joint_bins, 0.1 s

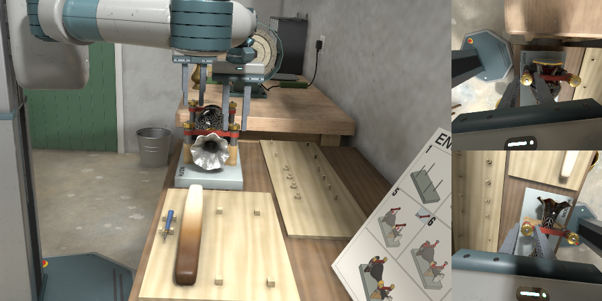R joints 92 57 -92 124 -90 89 168, 501 -284 938, 0 0 -100, -98 20 0, 37. L joints 93 10 -90 117 92 -89 -167, 437 -49 949, 0 1 -100, 100 -7 0, 37. Torso joints 681. Base. Camera 180 -1302 1237, 27 91 -33, 96 -26 5

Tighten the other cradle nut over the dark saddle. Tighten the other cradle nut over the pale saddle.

127 128 129 128 128 128 92 87 128 128 128 128 128 128 163 73 128 128 128 128
